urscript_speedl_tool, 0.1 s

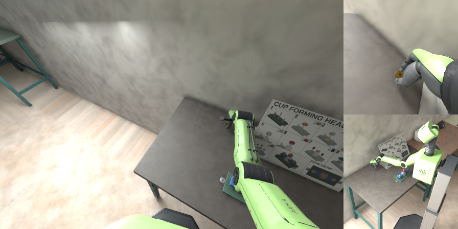R 328 713 492, 0 100 0, 30 0 95, 11, tips 15 29 124, 15 66 125, 6 44 64, -10 42 57. Base. Camera 752, 0 78 62, 100 0 0

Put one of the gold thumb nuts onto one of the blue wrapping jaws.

speedl(in_tool([0.009, -0.005, -0.169, 0.00, 0.00, 0.00]), a=5)
rq_move(255)
set_thumb([0.000, 0.000, 0.000])
set_index([0.000, 0.000, 0.000])
set_middle([0.000, 0.000, 0.000])
set_ring([0.000, 0.000, 0.000])
set_base([0.000, 0.000, 0.00])
